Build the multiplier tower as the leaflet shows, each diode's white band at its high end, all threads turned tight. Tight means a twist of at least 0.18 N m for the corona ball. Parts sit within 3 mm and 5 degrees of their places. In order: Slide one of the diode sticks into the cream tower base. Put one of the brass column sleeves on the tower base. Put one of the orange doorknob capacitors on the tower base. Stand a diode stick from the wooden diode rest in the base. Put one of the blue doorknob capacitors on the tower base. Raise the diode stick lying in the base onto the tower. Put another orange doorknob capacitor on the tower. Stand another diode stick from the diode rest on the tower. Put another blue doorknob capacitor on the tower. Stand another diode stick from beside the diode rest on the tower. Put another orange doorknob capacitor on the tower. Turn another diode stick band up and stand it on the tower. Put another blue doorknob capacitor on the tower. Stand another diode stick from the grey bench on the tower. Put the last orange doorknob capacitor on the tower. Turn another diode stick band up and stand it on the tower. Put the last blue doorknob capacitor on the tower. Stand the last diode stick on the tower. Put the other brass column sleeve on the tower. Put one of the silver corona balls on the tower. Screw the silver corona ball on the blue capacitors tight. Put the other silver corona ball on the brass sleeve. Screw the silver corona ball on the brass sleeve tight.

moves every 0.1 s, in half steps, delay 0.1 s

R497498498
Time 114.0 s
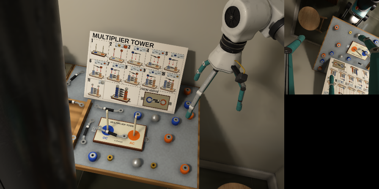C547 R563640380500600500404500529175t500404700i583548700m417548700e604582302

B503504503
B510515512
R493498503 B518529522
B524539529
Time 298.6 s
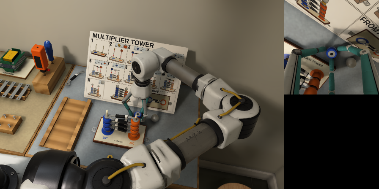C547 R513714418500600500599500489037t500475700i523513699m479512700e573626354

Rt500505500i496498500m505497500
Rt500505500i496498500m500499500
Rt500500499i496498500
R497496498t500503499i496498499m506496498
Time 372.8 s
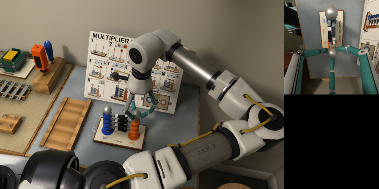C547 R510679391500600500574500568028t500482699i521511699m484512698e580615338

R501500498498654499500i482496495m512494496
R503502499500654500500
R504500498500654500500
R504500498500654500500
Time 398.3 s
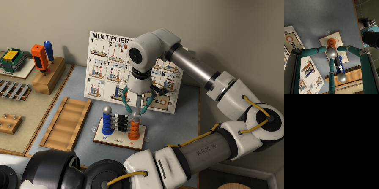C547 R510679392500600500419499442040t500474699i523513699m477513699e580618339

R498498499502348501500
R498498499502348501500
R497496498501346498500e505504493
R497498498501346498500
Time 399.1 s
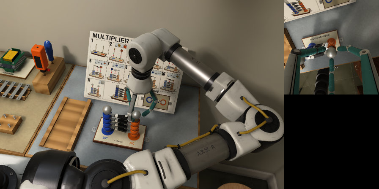C547 R510679392500600500567500426040t500473699i523513699m477513699e579620340

R498496496500354500500
R497498498500394500500
R497498498500438500500
hold
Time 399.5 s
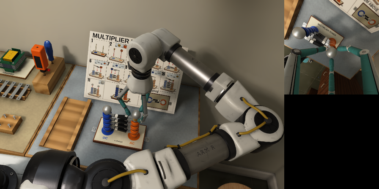C547 R510679392500600500600500495040t500473699i523513699m477513699e579621340

hold
hold
hold
R498498499500498500500t500502500i498499500m502499500
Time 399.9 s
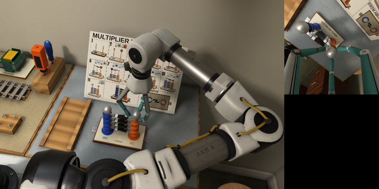C547 R510679392500600500600500506040t500473699i523513699m477513699e579622340

R498498499500496500500t500504500i496497500m504498500
R498496499500494500500
R498496499500502500500t500504500i496498500m504498500
R498496499500540500500t500500501i499500500m499500500
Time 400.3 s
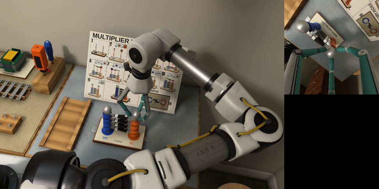C547 R510679392500600500600500508033t500477699i520511700m481511699e580622340

R497498498500586500500t500503499i494497498m505497498e505494489
R497498498500622500500t500504498
R497498498500640500500t500505499i493496498m506497499
R497498498500646500500t500505499i491496498m506495499
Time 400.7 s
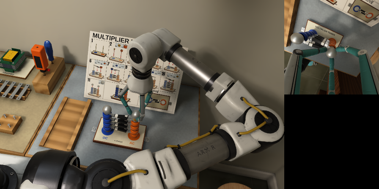C547 R510679392500600500593500464030t500479699i519510699m482511698e580621340

R498498499500648500500t500506499i489496497m508494498e505496489
R498498499500648500500m508493497
R498498499500648500500
R497498498500648500500
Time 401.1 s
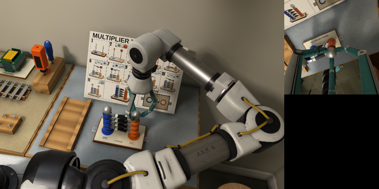C547 R510679392499600500538500407029t500479699i518510699m482510699e580620339

R497498498498650499500e502492494
R498498499498650499500
R498498499498650499500
R498498499500648500500
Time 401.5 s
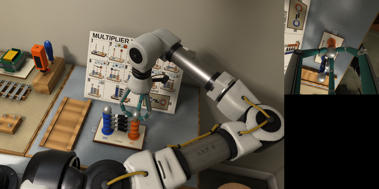C547 R510679392499600500458500409029t500479699i518510699m482510699e580619339

R498498499500648500500
R498498499500648500500e504496491
R498498499500650500500
R498498499498650499500
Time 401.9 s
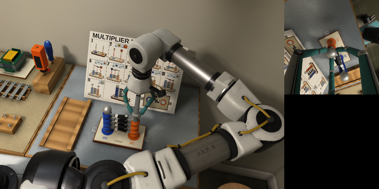C547 R510679392499600500405499469028t500479699i518510699m482511699e580618339

R498498499498642499500t500506498i488495496m511493496
R498498499500604500500t500508498i487494496m512492496
Ri485493495m513491495
Rt500507498i487494496m511492496
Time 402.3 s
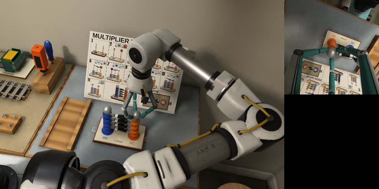C547 R510679392500600500407500538028t500480699i518510699m483511699e580618339

Rt500505499i490496497m508493497
Rt500506498i488495496m510492496
Rt500507498i487494496m511491496
Rt500506498i489495497m509493497
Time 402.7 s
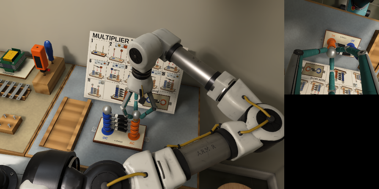C547 R510679392499600500410499543028t500480699i518510699m483511699e580618339

Rt500502500i496498499m503498499
R498498499500496500500t500499500i501500500m499500500
R498498499500494500500t500498500i501501500m499501500
R497498498500486500500t500498500i501501500m498501500e502496494
R497498498501454498500t500498500i502501500m498501500
R497496498501418498500t500497500i502501500m497501500
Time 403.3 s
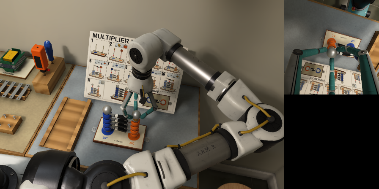C547 R510679392499600500409499540033t500477699i520512699m481512699e580618339

R497498498500388500500i502501500
R498498499500374500500t500498500m498501500
R498498499500370500500i501501500e505506493
R498498496501368498500m499500500
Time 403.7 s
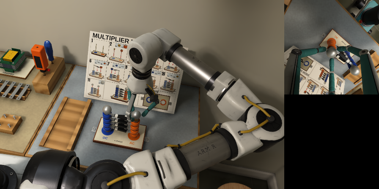C547 R510679392499600500401499490038t500474699i522513699m478513699e580618339

R497496498501368498500
R497498498501368498500
R498498499500368500500e505508493
R498498499500374500500
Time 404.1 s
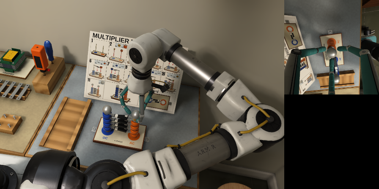C547 R510679392500600500433500426040t500474699i523513700m477513699e580619339

R498496499500408500500
R497498498500446500500
hold
hold
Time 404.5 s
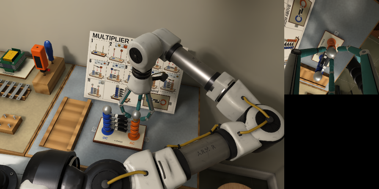C547 R510679392500600500482500402040t500474699i523513700m477513699e580619340

hold
hold
R498498499500498500500t500501500i498498500m502499500
R498498499500496500500t500507500i496497500m504498500
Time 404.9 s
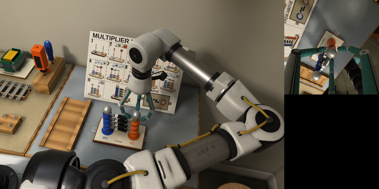C547 R510679392500600500486500401040t500474699i523513700m477513699e580619340

R498498499500494500500t500509500i496497500
Rt500504500i496498500m503498500
Rt500499500i499500500m500499500
R498498496501502498500t500508498i489494497m510494497
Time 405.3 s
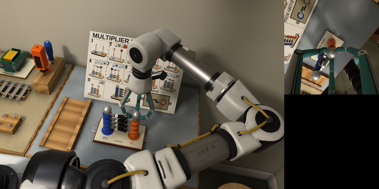C547 R510679392499600500488500401031t500479700i519511700m480512699e580620340

R497498498501504498500t500517494i480488492m520488492
R497498498500510500500t500523492i473485489m527484489
R497498498500526500500
R497498498500544500500t500518494i478488491m522486491
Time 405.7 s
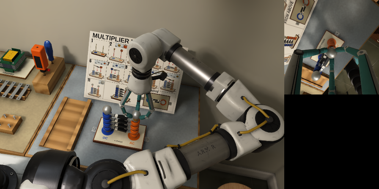C547 R510679392500600500485500401027t500480698i517509699m482511699e580620340

R497498498500558500500t500520493i475487490m524484490
R497498498500562500500t500514496i482491494m517487494e504496491
R497498498500548500500
Rt500516495i479490492m519485492
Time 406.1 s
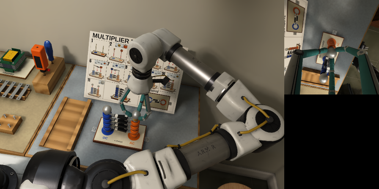C547 R510679392500600500457500410028t500480699i518509699m482512699e580619340

R497498498t500514495i481492493m517486493
Rt500515496i480491493m518486493
Rt500518494i478489491m521484491
Rt500514495i482491493m517487493
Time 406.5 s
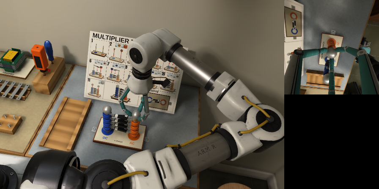C547 R510679392500600500450500414027t500480698i517509699m482511699e580619339

R497498498500504500500t500514496
R497498498500524500500
R497498498500548500500
R497498498500566500500t500515496
R497498498500570500500
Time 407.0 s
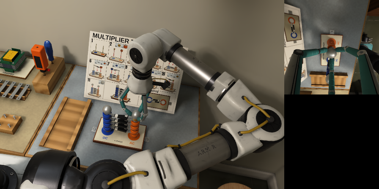C547 R510679392499600500437499422028t500480699i517509699m482511699e580619339

R497498498500554500500
hold
hold
hold
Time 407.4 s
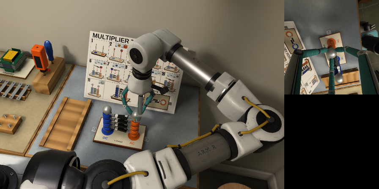C547 R510679392499600500418499442028t500480699i517509699m482511699e580619339

Ri482492494m516486494
hold
Rt500511497i487494495m513490495
R497498501501508498500t500504499i496497499m505497499
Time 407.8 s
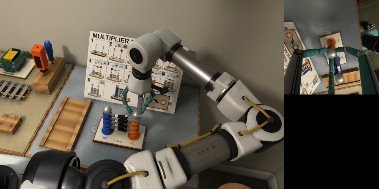C547 R510679392499600500418499443028t500480699i517510699m481510699e580619339

R497498501501514498500t500499500i501500500m500501500
R497498498500518500500t500499500i501500500m499501500
R497498498500508500500t500498500i501500500m498501500
R498498499500462500500t500498500i501501500m498501500e503498492
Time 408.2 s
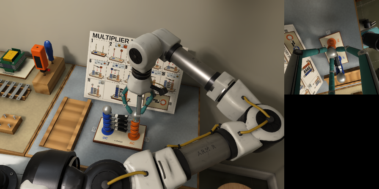C547 R510679392500600500414500449032t500478699i519510699m480512699e580619339

R498498499500412500500t500497500i502502500m498501500
R498496499500374500500t500499500
R497496498500354500500t500499500i503502500
R497496498500348500500t500499500m499500500e502506497
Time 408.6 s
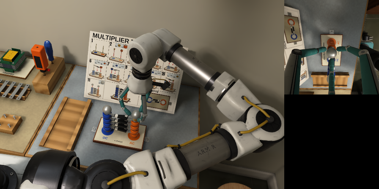C547 R510679392499600500446499416037t500475699i521512699m478513699e580619339

R497498498501346498500t500498500
R498498499502344501500
R498498499502344501500
R498498499500344500500e505506493
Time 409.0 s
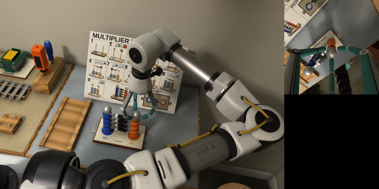C547 R510679392500600500528500404040t500473699i523513699m477513699e580620340

R497498498500344500500
R497498498500344500500
R497498498500344500500
R498498499502344501500e502504494
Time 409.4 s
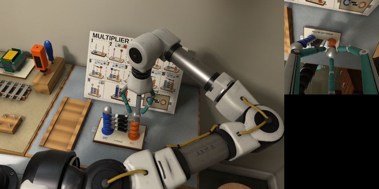C547 R510679392500600499591500458040t500473699i523513699m477513699e580621340

R498498499502344501500
R497496498502344501500
R498496496500344500500
R497498498501344498500
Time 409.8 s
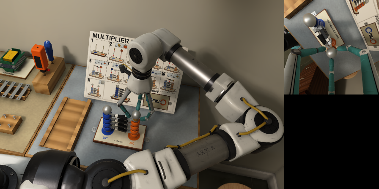C547 R510679392500600500591501542040t500473699i523513699m477513699e580621340

R497498498500344500500e503508495
R497498498500344500500
R498496499500344500500
R498498499500344500500e505506493
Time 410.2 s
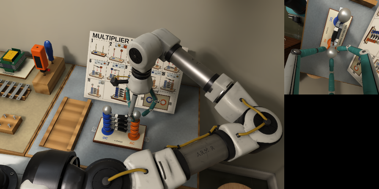C547 R510679392500600500528500596040t500473699i523513699m477513699e580623340

R498498499500352500500
R497498498500392500500
hold
R497498498
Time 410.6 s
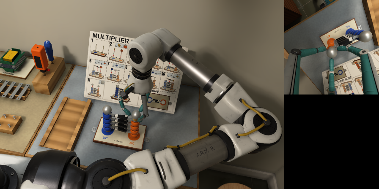C547 R510679392500600500456500590040t500473699i523513699m477513699e580623341

hold
hold
hold
R498498499500498500500t500501500i497499500m502499500
R498498499500494500500t500504500i496498500m504498500
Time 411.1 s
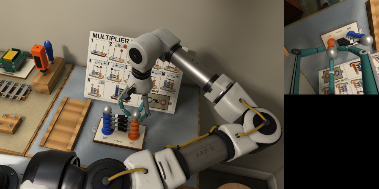C547 R510679392500600500451500587040t500473699i523513699m477513699e579623341

R497498498500492500500i496498500
R497498498501500498500t500504500i496498500m504498500
R497498498501544498500t500504501i499500500
R498498499500594500500t500501500i497498499e505498489
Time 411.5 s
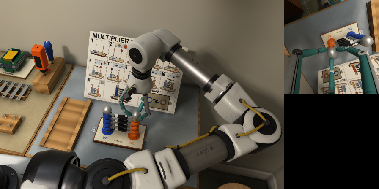C547 R510679392500600500448500586032t500477699i520511700m481511699e579624341

R498498499500632500500t500504498i492495497m507495497
R498498499500652500500t500508497i486493496m512492496
R497498498500658500500t500506498i489497497m508494497e505496489
R498498496500660500500t500505499
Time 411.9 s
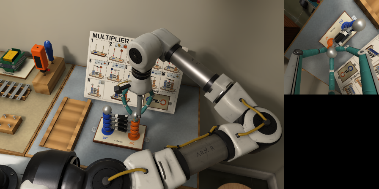C547 R510679392500600500506500600029t500479699i519509699m483511699e579623341

R498498496500660500500
R499498497500660500500e505496489
R498498499500662500500i489497497m508494497
R498498499500662500500t500507498i487497497m509493497
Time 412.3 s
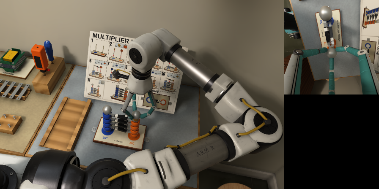C547 R510680392500600500581500559029t500479699i519509699m482510699e580622340

R497498498500662500500m510493497e504496491
R497498498500660500500
R498498496500660500500i487496496m511493496
R498498496498660499500t500507498m512493496e504492491
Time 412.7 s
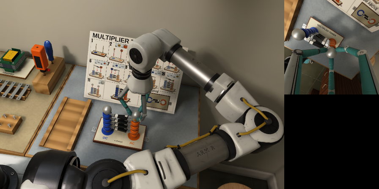C547 R510679392499600500597501475028t500480698i518510699m482510699e580621340

R498498496498662499500
R497498498500662500500t500508498i486496496m513493496
R497498498500662500500
R497498498500660500500e504494491
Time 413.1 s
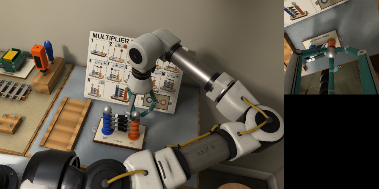C547 R510680392500600500541500409028t500479699i518510699m482510699e580620340

R497498498500660500500
R497498498500662500500
R498498499500662500500
R498498499500662500500e502498494
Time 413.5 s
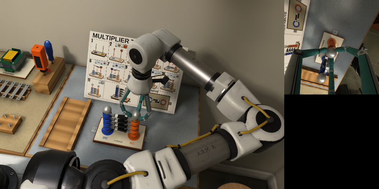C547 R510680392500600500456500410028t500480699i518510699m482510699e580619339

R498498499500660500500
R497498498500660500500
R497498498500660500500e502494494
R498498499500654500500
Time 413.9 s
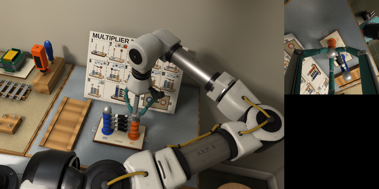C547 R510680392500600500403500478028t500480698i518510699m482510699e580618339

R498498499500612500500
R498498499500566500500
hold
R498498499500510500500
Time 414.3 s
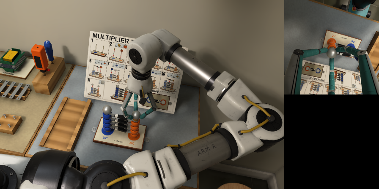C547 R510680392500600500410500544028t500480698i518510699m482511699e580617339

hold
hold
R498498499500508500500t500505498i489498497m509493496
R498498499500514500500t500502499i496499499m503498499
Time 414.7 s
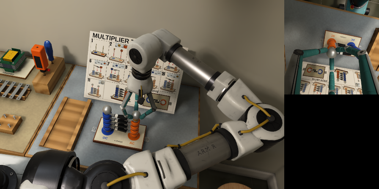C547 R510680392500600500412500548028t500480698i518510699m482511699e580617339

R498498499500518500500t500499500i501500500m499500500
R498498499500508500500t500499500i501501500m499500500
R497498498501462498500t500498500i501501500m498500500
R497498498501410498500t500497500i501502500m498501500e503504495
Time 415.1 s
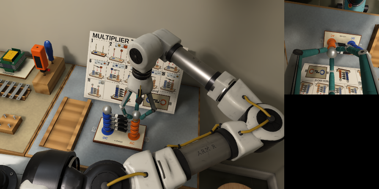C547 R510680392499600500415500553031t500479698i520510699m481512699e580618339

R497498498501370498500i502502500m497502500
R497498498500350500500t500498500
R497498498500344500500t500498501i502501500m498501500e505506493
R498498499500342500500t500498501
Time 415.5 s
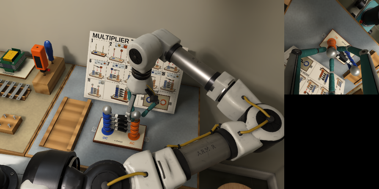C547 R510680392500600500401500488038t500475698i522513699m478513699e580618339

R498498499500342500500i501501500
R498498499500340500500t500499500e505508493
R497498498501340498500
R497498498501340498500
